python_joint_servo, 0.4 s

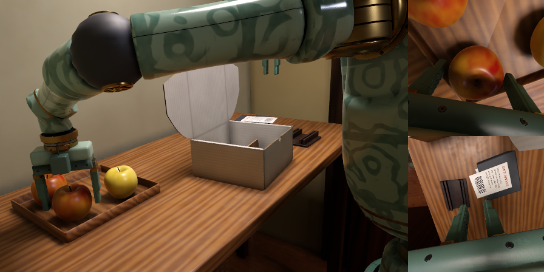R joints 116 25 -101 82 139 -106 -23, 550 -125 246, 1 1 -100, 93 37 1, 25. L joints 90 69 -100 69 118 -85 1, 485 555 46, -1 1 -100, -40 -92 0, 92. Torso joints 294. Base. Camera -177 661 352, 79 -54 -29, -58 -81 -6
right.servo_j([2.030, 0.438, -1.771, 1.432, 2.434, -1.846, -0.403])
right.gripper.move(0.025)
left.servo_j([1.568, 1.201, -1.751, 1.197, 2.062, -1.483, 0.014])
left.gripper.move(0.092)
torso.move(0.294)
base.move(0.000, 0.000, 0.000)

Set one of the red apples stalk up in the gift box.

left.servo_j([1.569, 1.200, -1.750, 1.198, 2.063, -1.486, 0.013])
left.gripper.move(0.086)
